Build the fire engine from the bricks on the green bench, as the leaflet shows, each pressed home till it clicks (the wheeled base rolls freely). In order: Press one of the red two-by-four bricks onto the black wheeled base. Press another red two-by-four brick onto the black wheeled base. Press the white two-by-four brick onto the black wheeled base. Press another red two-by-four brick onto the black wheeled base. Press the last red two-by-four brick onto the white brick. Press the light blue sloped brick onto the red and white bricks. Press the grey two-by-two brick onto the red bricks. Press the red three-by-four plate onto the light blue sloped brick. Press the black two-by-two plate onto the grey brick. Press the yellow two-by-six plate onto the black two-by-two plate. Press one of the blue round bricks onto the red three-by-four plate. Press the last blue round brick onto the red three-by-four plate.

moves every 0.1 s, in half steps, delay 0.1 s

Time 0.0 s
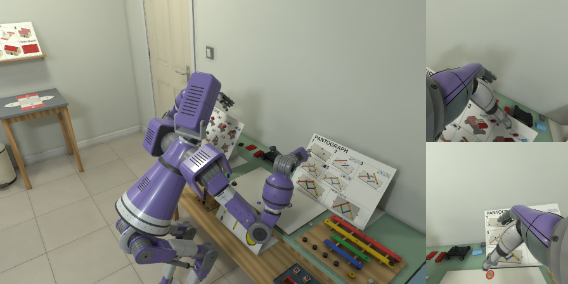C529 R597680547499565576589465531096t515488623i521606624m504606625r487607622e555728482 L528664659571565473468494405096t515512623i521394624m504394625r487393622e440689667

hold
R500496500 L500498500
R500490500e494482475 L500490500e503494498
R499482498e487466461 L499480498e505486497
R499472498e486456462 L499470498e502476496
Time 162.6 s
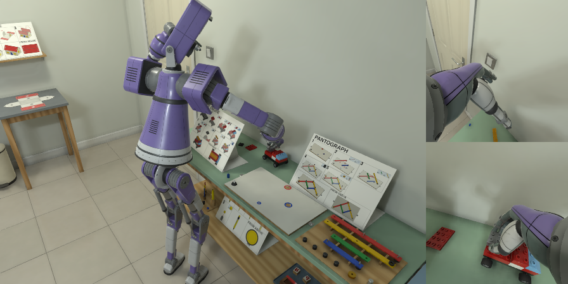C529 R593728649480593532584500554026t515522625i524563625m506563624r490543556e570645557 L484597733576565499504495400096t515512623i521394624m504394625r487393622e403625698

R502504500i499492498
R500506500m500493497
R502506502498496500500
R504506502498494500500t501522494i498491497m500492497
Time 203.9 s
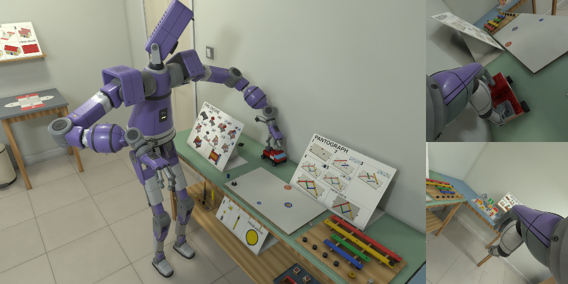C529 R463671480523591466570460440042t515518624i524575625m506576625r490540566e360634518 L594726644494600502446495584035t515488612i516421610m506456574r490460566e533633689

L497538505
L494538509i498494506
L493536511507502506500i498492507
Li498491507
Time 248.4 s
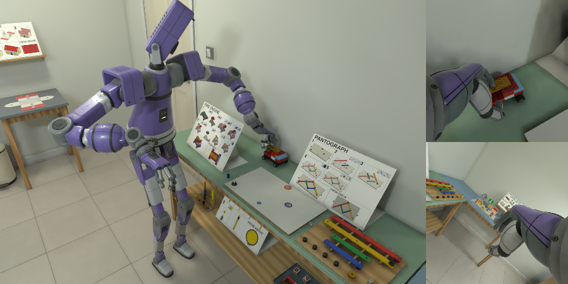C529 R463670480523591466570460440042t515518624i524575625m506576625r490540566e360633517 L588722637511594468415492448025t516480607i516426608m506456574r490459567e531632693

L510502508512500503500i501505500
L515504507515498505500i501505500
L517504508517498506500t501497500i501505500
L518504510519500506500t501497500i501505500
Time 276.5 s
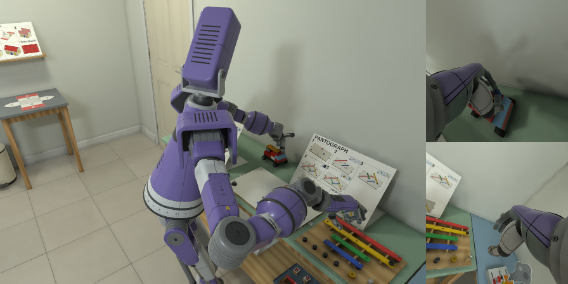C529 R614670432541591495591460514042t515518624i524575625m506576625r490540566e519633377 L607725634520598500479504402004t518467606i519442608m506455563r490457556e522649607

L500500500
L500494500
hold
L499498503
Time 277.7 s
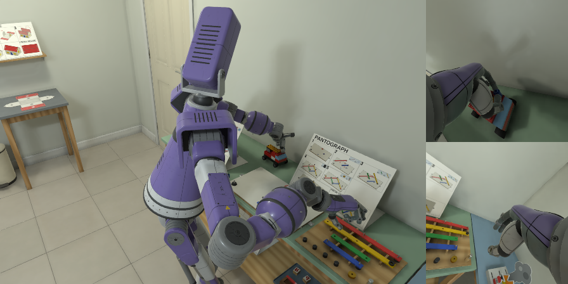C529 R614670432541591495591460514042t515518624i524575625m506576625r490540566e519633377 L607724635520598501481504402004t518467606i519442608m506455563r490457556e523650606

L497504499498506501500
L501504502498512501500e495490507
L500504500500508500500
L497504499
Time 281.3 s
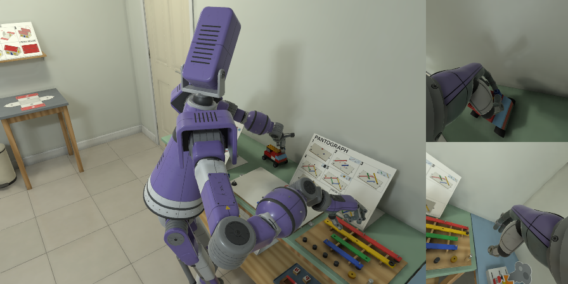C529 R614670432541591495591460514042t515518624i524575625m506576625r490540566e519633377 L607725634520598500478504402004t518467606i519442608m506455563r490457556e523649607

L498510501t500493497i501511494
L497512499
L496514500
hold
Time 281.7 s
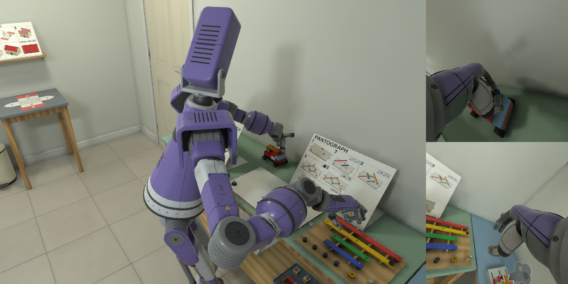C529 R614670432541591495591460514042t515518624i524575625m506576625r490540566e519633377 L607725634520598500478504402004t518467606i518442608m506455563r490457556e523649607

hold
hold
hold
hold
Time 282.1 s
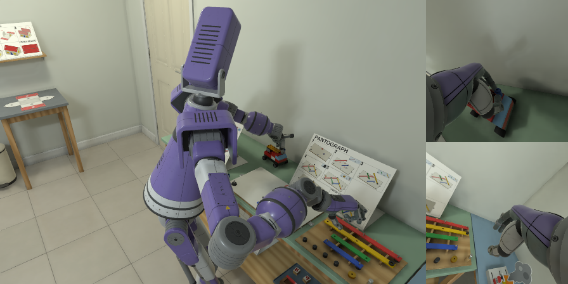C529 R614670432541591495591460514042t515518624i524575625m506576625r490540566e519633377 L607726634520598500478504402004t518467607i518442607m506455563r490457556e522650607

hold
L500504500t500494497i502509495
Li502508495
hold
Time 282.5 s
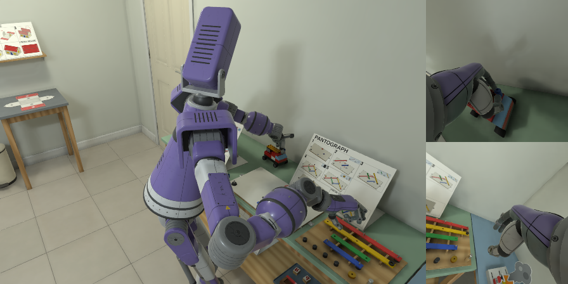C529 R614670432541591495591460514042t515518624i524575625m506576625r490540566e519633377 L607726634520598499478504402004t518467607i519442608m506455563r490457556e522650607

Lt499495498i501508496
hold
hold
hold
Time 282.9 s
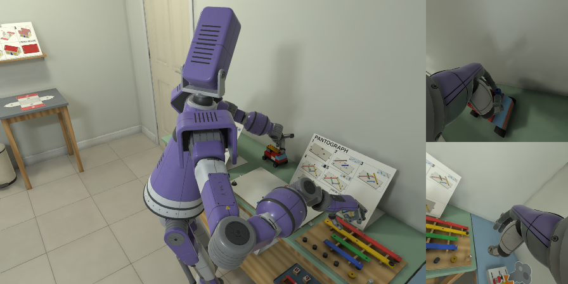C529 R614670432541591495591460514042t515518624i524575625m506576625r490540566e519633377 L607726634520598500478504402004t518467607i518443607m506455563r490457556e523650607

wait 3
L500498500
L500496500
L497496504t500496498i501506497m500500499
L496498505t500498498i501504497
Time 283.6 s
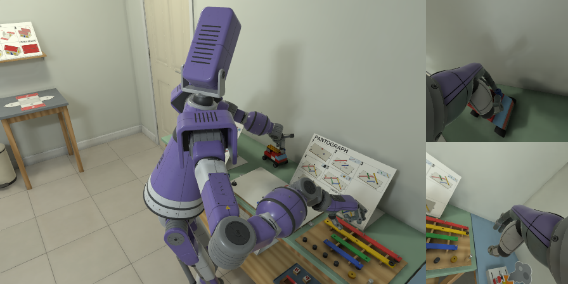C529 R614670432541591495591460514042t515518624i524575625m506576625r490540566e519633377 L607726634520598499478504402003t517467607i518443608m506455563r490457556e522649607

Lt500499499i501503498m500500501r500501502
L498502501m500500503
L499504503r500501502
L500506500m500501502r500500502
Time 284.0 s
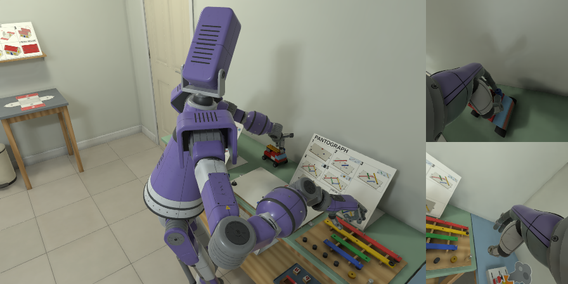C529 R614670432541591495591460514042t515518624i524575625m506576625r490540566e519633377 L606726635520598499478504402004t517467607i519443608m506455565r490458557e522649607

L503504501500496500500
L503504501500494500500m500500501r500500501
L499504498t500498498i500504498
L495504496t500497498i500505498m500499499r500500499
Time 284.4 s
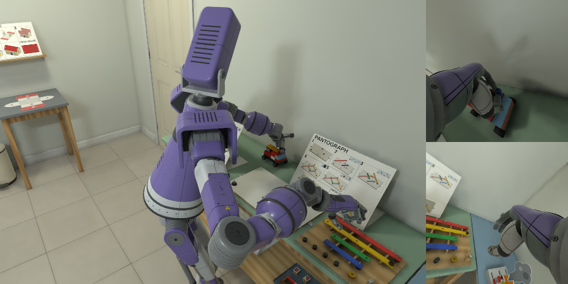C529 R614670432541591495591460514042t515518624i524575625m506576625r490540566e519633377 L607726635520598500481504402003t517467607i519443607m506456566r490458559e523650606

L497504499500508500500m500499498r500499498
L502504504500514500500t500496498i501506497m500500497
L501502502t500495498i501507497m500500498r500499498
L497504499501500502500
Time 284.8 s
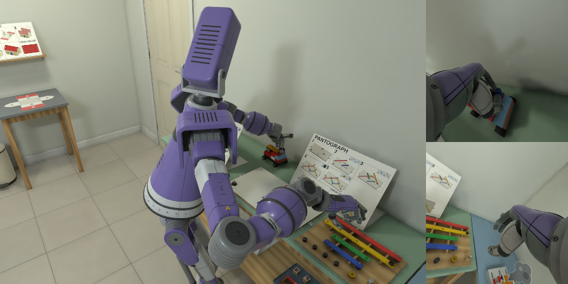C529 R614670432541591495591460514042t515518624i524575625m506576625r490540566e519633377 L606726635520598499475504403003t518467607i518443608m507455564r490457557e521649607

L499504498500496500500t500495497
L502504499500494500500
hold
hold
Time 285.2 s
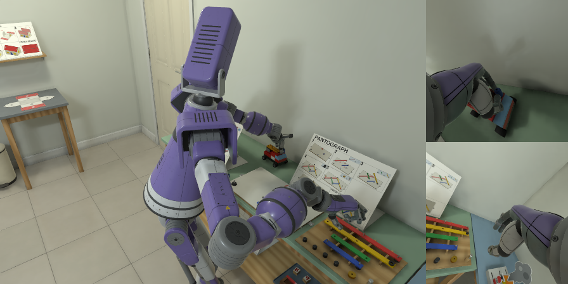C529 R614670432541591495591460514042t515518624i524575625m506576625r490540566e519633377 L606726634520598500478504402003t517467607i518443608m507455563r490457556e522650607

hold
hold
hold
L500500500
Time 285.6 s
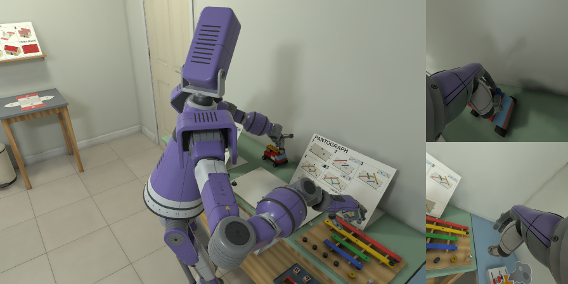C529 R614670432541591495591460514042t515518624i524575625m506576625r490540566e519633377 L606726634520598500478504402003t517467607i518443608m507455563r490457556e522650607

hold
hold
hold
Lt500497498i501504498
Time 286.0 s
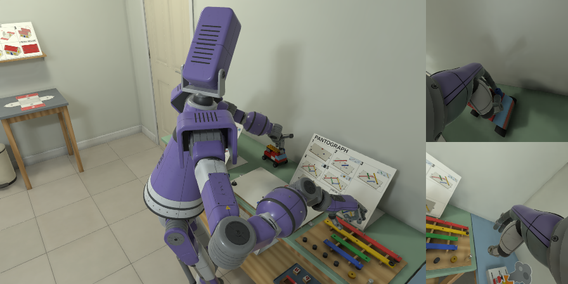C529 R614670432541591495591460514042t515518624i524575625m506576625r490540566e519633377 L606726634520598500478504402003t517467607i518443608m507455563r490457556e522650607

L501502502t500499500i500501500
Lt500501500i500499500
Lt500502500i500498500
Lt500503501i500497500
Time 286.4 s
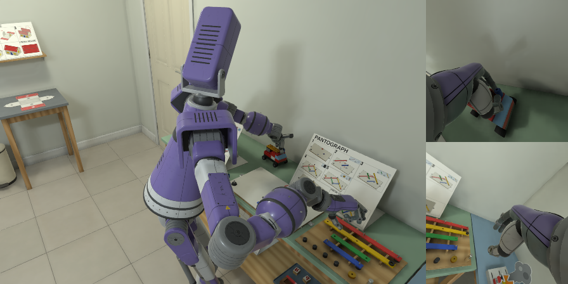C529 R614670432541591495591460514042t515518624i524575625m506576625r490540566e519633377 L606726635520598500478504402004t517468607i518442608m507455563r490457556e522650607

Lt500503501
Lt500507501i499493500m500501503r500501503
Lt500507500m500501507r500501505
Lm500502507r500501505
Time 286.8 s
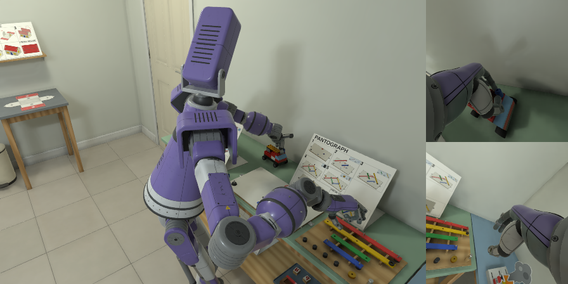C529 R614670432541591495591460514042t515518624i524575625m506576625r490540566e519633377 L606726635520598500478504402011t518472607i518436608m507456565r490457558e522650607

Lm500500506r500501505
Lt499502500m500500504r500501504
Lr500502504
Lt499501500m500500502
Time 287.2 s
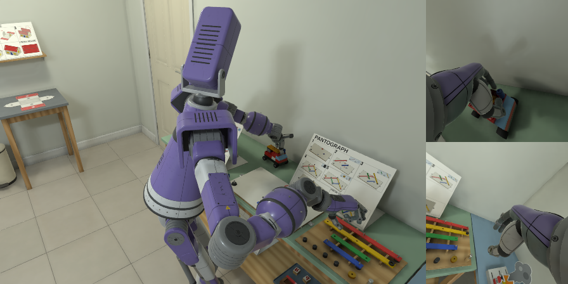C529 R614670432541591495591460514042t515518624i524575625m506576625r490540566e519633377 L606726635520598500478504402016t517476606i517434608m507457573r490459564e522650607

hold
Lt500499500
hold
hold
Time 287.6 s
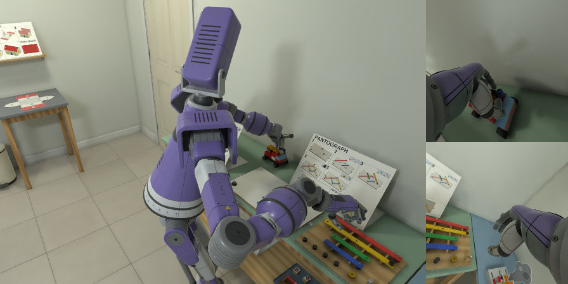C529 R614670432541591495591460514042t515518624i524575625m506576625r490540566e519633377 L606726635520598500478504402015t517475606i517434608m507457574r490460566e522650607

Lt500499501
hold
hold
hold
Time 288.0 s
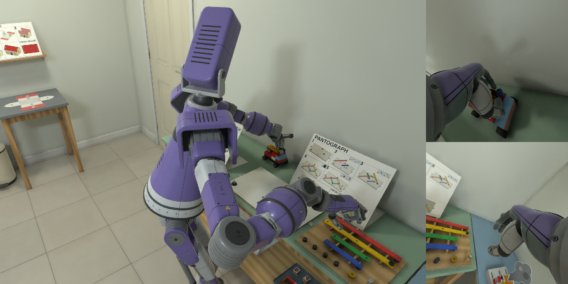C529 R614670432541591495591460514042t515518624i524575625m506576625r490540566e519633377 L606726635520598500478504402014t517474606i517434608m507457574r490460566e522650607

L500490500
L500478500
L500472500t500499500
L500474496498500501500t500498500
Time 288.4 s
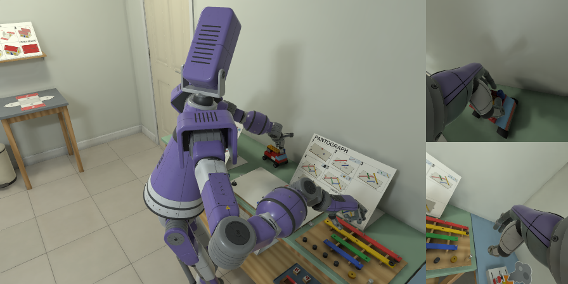C529 R614670432541591495591460514042t515518624i524575625m506576625r490540566e519633377 L606723635520598500478504402014t517474607i517434608m507457574r490460566e521648608

L503484480492502502500
L505494466488502502500
L505502466490502503500
L503504476
